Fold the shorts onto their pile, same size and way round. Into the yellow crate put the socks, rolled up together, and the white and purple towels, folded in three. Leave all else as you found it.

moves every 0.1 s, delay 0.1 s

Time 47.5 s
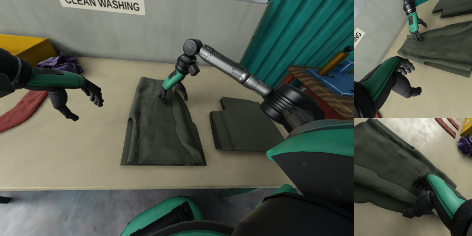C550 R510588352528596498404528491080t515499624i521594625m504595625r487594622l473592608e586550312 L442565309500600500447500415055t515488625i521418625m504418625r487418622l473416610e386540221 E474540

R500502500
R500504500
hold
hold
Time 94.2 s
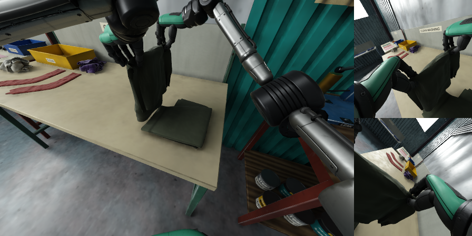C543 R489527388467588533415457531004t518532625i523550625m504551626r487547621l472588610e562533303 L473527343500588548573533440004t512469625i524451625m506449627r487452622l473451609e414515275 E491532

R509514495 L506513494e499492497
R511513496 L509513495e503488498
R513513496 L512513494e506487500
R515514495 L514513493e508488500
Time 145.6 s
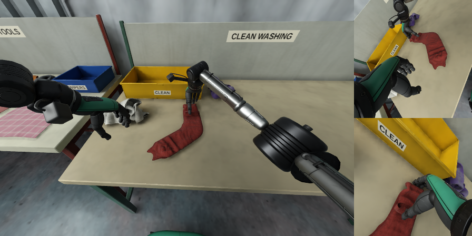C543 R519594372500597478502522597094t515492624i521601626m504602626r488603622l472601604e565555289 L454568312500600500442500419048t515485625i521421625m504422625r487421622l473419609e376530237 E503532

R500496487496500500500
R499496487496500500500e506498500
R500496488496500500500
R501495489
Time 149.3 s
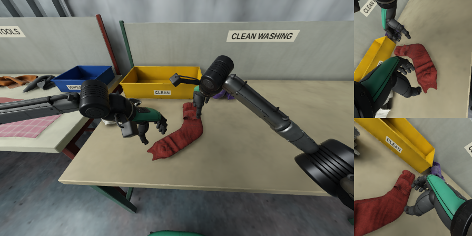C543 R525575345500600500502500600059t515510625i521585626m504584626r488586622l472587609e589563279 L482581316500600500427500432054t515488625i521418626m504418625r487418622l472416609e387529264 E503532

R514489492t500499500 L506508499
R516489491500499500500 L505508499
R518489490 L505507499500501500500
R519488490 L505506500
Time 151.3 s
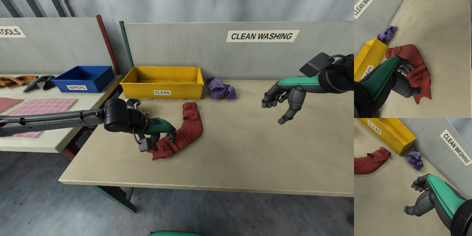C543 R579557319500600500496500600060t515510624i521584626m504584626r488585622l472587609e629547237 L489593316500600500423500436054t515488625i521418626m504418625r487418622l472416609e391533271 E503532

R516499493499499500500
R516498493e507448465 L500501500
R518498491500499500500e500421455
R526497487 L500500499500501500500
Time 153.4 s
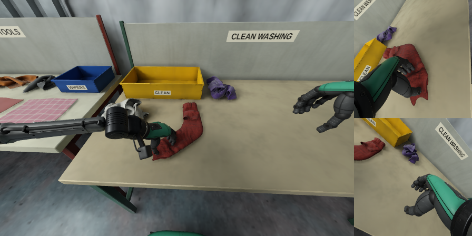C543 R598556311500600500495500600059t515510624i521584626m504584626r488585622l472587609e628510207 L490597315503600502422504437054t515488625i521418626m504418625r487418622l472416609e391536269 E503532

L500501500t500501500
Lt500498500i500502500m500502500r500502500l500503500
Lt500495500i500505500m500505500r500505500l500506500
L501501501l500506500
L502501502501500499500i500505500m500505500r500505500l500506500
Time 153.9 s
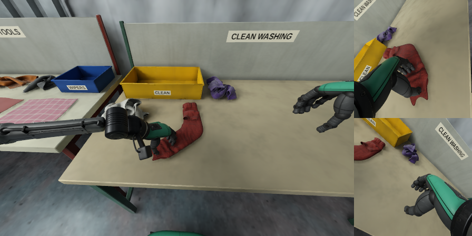C543 R598556311500600500495500600059t515510624i521584626m504584626r488585622l472587609e628510207 L490597315503600502422504437052t515487625i521420625m504420625r487420622l472419609e391536269 E503532

Lt500496500i500505500m500505500r500505500l500506500
L501501501t500496500i500505500m500505500r500505500l500506500
L501501501t500495500i500505500m500505500r500505500l500506500
L502501502t500495500i500505500m500505500r500505500l500505500
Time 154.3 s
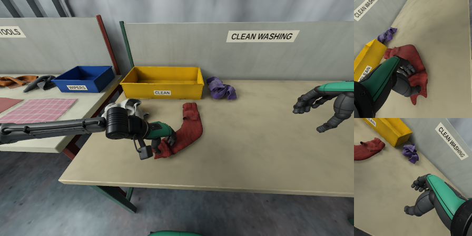C543 R598556311500600500495500600059t515510624i521584626m504584626r488585622l472587609e628510207 L490597316504600503422505437041t515483625i521427625m504426625r487426622l472427609e391536270 E503532

L502501502t500495500i500505500m500505500r500505500l500505500
L502501502501500499500t500495500i500505500m500505500r500505500l500505500
Lt500494500i500505500m500505500r500505500l500505500
L501501501t500494500i500505500m500505500r500505500l500505500
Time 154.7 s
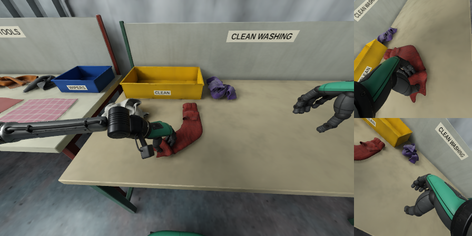C543 R598556311500600500495500600059t515510624i521584626m504584626r488585622l472587609e628510207 L491597316504600504422505437030t515478625i521432625m504432625r487432622l472433609e392536270 E503532

L501501501t500494500i500505500m500505500r500505500l500505500
L502501502500500499500t500494500i500505500m500505500r500506500l500505500e501497502
L502501502t500494500i500505500m500505500r500506500l500505500
Lt500494500i500506500m500505500r500506500l500505500
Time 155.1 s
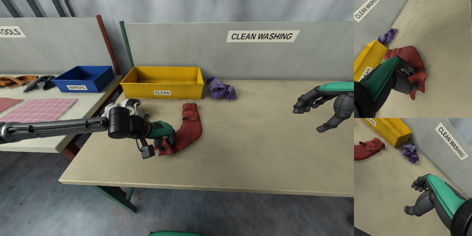C543 R598555311500600500495500600059t515510624i521584626m504584626r488585622l472587609e628510207 L492597317505600504422506437018t515471625i521438626m504438625r487439622l472439609e392536271 E503532

L501501501t500494500i500506500m500505500r500506500l500505500
L501501501t501494500i500506500m500506500r500506500l501505500
L502501501501500499500t501493500i500507500m500506500r500506500l501505500
L502501501t501492499i500507499m500506499r500506500l500505500
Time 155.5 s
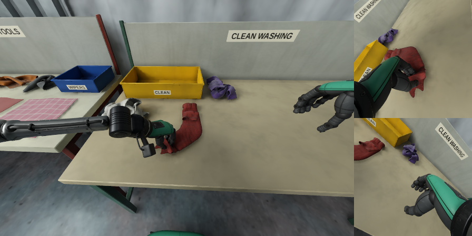C543 R598555311500600500495500600059t515510624i521584626m504584626r488585622l472587609e628510207 L492597317505600504422507437007t514466625i521444626m504444626r487446622l472446609e392535271 E503532

L502502501t501496499i500508498m500507499r500505500l500504500
L501502502m500507499
L501502502t501487497m501503499
L501502501t502479494i498509497m501503497
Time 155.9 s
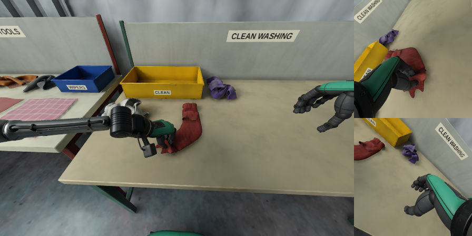C543 R598555311500600500495500600059t515510624i521584626m504584626r488585622l472587609e628510207 L493596318506600505422508437004t514467626i522448626m503449627r487452622l472451609e393535272 E503532

Lt503473491i498512495m501504496
Lt503474491m500506496
hold
hold
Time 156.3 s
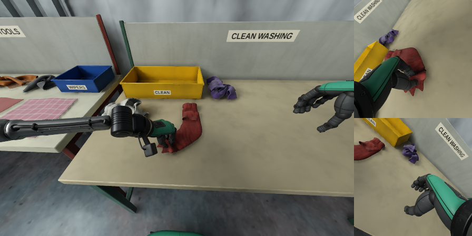C543 R598555311500600500495500600059t515510624i521584626m504584626r488585622l472587609e628510207 L493597318506600505422508437003t514465626i521447626m504447626r487452622l472451609e393535272 E503532

L500499501m501507497
L501495501
L503490503501500499500
L505485503
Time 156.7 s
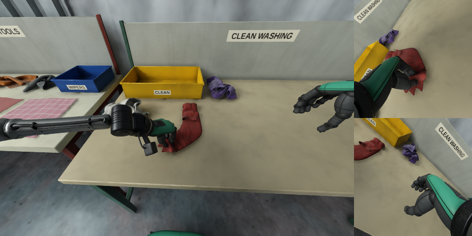C543 R598555311500600500495500600059t515510624i521584626m504584626r488585622l472587609e628510207 L494595318506600505422508437003t514464626i522447626m503446626r487452622l472451609e393535272 E503532

L506481504501500499500
L506478505
L506478505501500499500
L506477505
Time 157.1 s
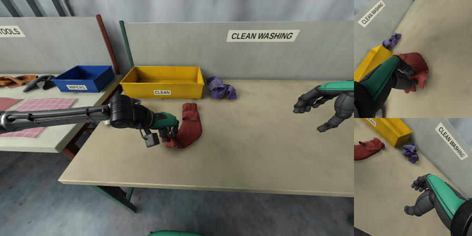C543 R598555311500600500495500600059t515510624i521584626m504584626r488585622l472587609e628510207 L496588320507600506422510438003t514464626i522447626m503446626r487452622l472451609e394533273 E503532

L506479504501500499500
L505481504
L504485503
L503488503500500499500e501493501
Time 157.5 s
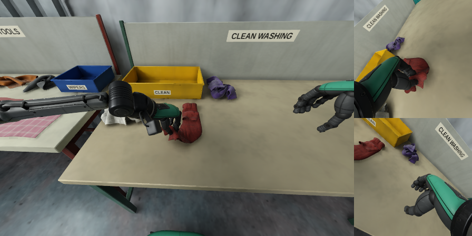C543 R598555311500600500495500600059t515510624i521584626m504584626r488585622l472587609e628510207 L498579322509599507423511438003t514464626i522447626m503446626r487452622l472451609e395530274 E503532

hold
L501497501
hold
hold
L500499500
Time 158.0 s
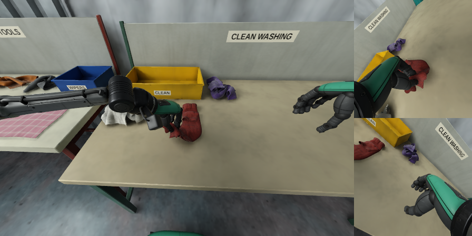C543 R598556311500600500495500600059t515510624i521584626m504584626r488585622l472587609e628510207 L499577323510599507423512438003t514464626i522447626m503446626r487452622l472451609e396529275 E503532

L502495501
L504490503500501500500
L507484505501502500500
L510480507501503500500
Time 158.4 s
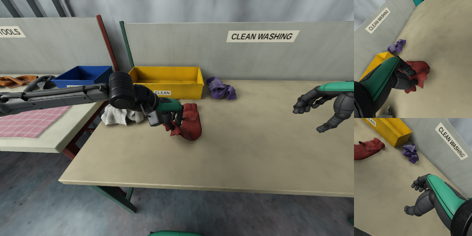C543 R598556311500600500495500600059t515510624i521584626m504584626r488585622l472587609e628510207 L500575324510599507422512438003t514464626i522447626m503446626r487452622l472451609e397528276 E503532

L512475509500503499500
L512472510500503499500
L511471510500503499500
L510470510501503499500e511487507
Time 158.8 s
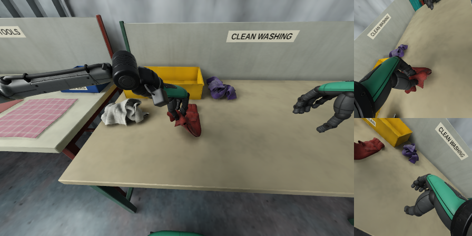C543 R598556311500600500495500600059t515510624i521584626m504584626r488585622l472587609e628510207 L505564328511599508420513442003t514464626i522447626m503446626r487452622l472451609e401525279 E503532

L508469509501503500500
L507470509501504500500
L505470509501504499500
L504470510501503499500
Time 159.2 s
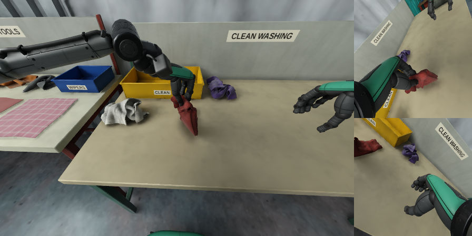C543 R598555311500600500495500600059t515510624i521584626m504584626r488585622l472587609e628510207 L508552331512599508417514446003t514464626i522447626m503446626r487452622l472451609e405520282 E503532

L502469510501503498500
L500469510501504498500
L499469510501505497500e506492502
L500469511501505497500
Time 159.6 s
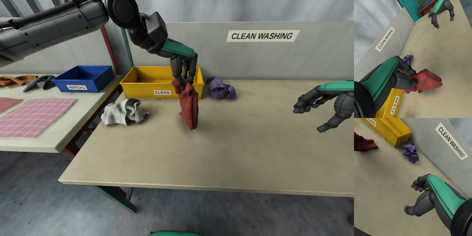C543 R598555311500600500495500600059t515510624i521584626m504584626r488585622l472587609e628510207 L509540335515599508415517451003t514464626i522447626m503446627r487452622l472451609e408518283 E503532

L500468510502505497500
L500469510502505497500
L500468508502505497500
L499468506501505497500
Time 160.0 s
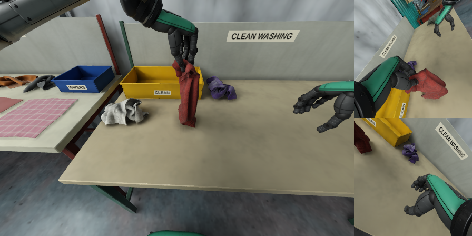C543 R598555311500600500495500600059t515510624i521584626m504584626r488585622l472587609e628510207 L509527340520598509412522458003t515464626i522446627m503446627r487452622l472451609e411515285 E503532

L499468503501505497500e508491502
L498468501501505498500e509489502
L497468499501505498500e508490502
L496469499501505498500e508491501
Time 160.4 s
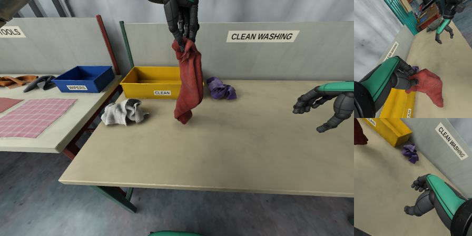C543 R598556311500600500495500600059t515510624i521584626m504584626r488585622l472587609e628510207 L509514341524597509410525465003t515464626i522446627m503446627r487452622l472451609e415512286 E503532

L494468499501505498500e508488500
L493469497501506499500
L492471496501505499500
L492473496500505498500
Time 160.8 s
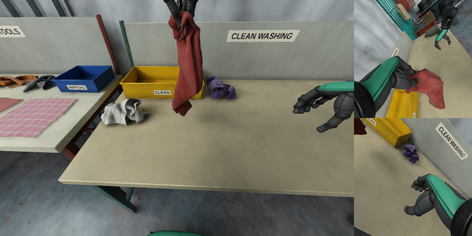C543 R598555311500600500495500600059t515510624i521584626m504584626r488585622l472587609e628510207 L506501340527596508408528472003t515464626i522446627m503446627r487452622l472451609e418508286 E503532

L493479496500503499500
L495485497500503499500
L498492498
hold
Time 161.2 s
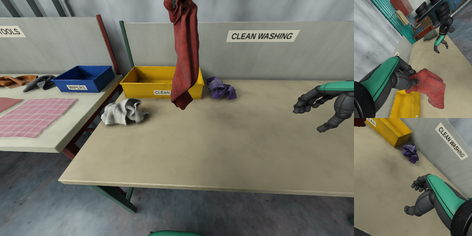C543 R598555311500600500495500600059t515510624i521584626m504584626r488585622l472587609e628510207 L504493339529595507408530476003t515464626i522446627m503446627r487452622l472451609e420505286 E503532

hold
hold
hold
hold
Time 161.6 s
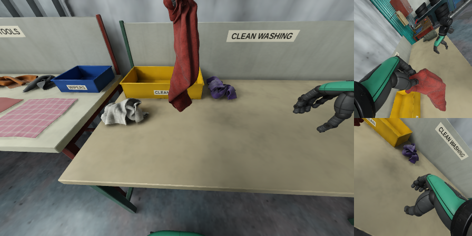C543 R598555311500600500495500600059t515510624i521584626m504584626r488585622l472587609e628510207 L504493338529595507407530476003t515464626i522446627m503446627r487452622l472451609e420505286 E503532

hold
hold
hold
hold
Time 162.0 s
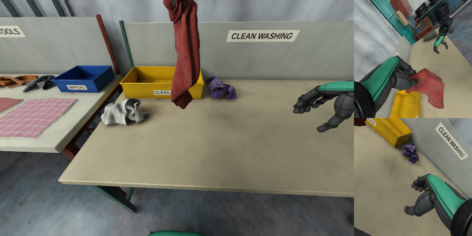C543 R598555311500600500495500600059t515510624i521584626m504584626r488585622l472587609e628510207 L504493338529595507407530476003t515464626i522446627m503446627r487452622l472451609e420505286 E503532

hold
hold
hold
hold
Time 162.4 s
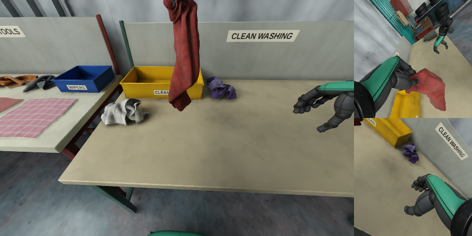C543 R598555311500600500495500600059t515510624i521584626m504584626r488585622l472587609e628510207 L504493338529595507407530476003t515464626i522446627m503446627r487452622l472451609e420505286 E503532

hold
L499499500
B500499500
L498499500 B500498500
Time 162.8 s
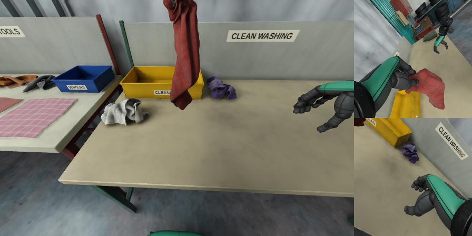C543 R598555311500600500495500600059t515510624i521584626m504584626r488585622l472587609e628510207 L504493339529595507407530476003t515464626i522446627m503446627r487452622l472451609e420505286 E503532

L497499500 B500496500
L496499500 B500495500
L495500500 B500495500
L494500499 B500494500
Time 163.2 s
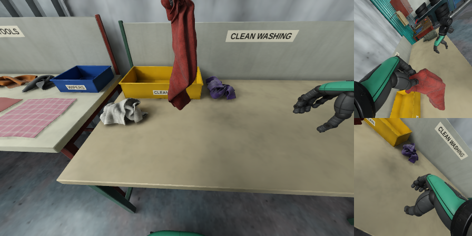C543 R598555311500600500495500600059t515510624i521584626m504584626r488585622l472587609e627510207 L502493339529595507407530476003t515464626i522446627m503446627r487452622l472451609e419505286 E503532

L492500500 B500493500
L491499500 B500492500
L492500500 B500491500
L491500500 B501490500
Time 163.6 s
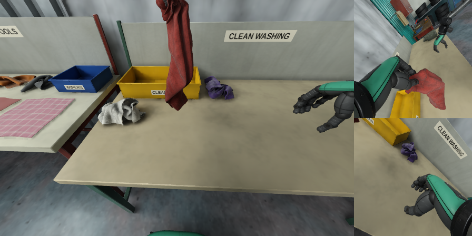C543 R598555311500600500495500600059t515510624i521584626m504584626r488585622l472587609e627510207 L499493339529595507408530476003t515464626i522446627m503446627r487452622l472451609e417506285 E503532

L490500500 B501489500
L488499500 B500488500
L487499500e492498495 B500488500
L487498499e492500495 B500487500
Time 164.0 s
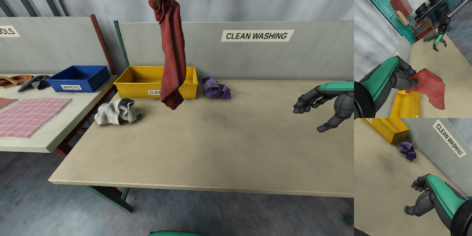C543 R598555311500600500495500600059t515510624i521584626m504584626r488585622l472587609e627510206 L495493339529595507408530476003t515464626i522446627m503446627r487452622l472451609e415507284 E503532

L486499500e493499496 B501486500
L485501502e493504497 B500485500
L486500501e493501496 B500485500
L485500500e493503497 B500485500
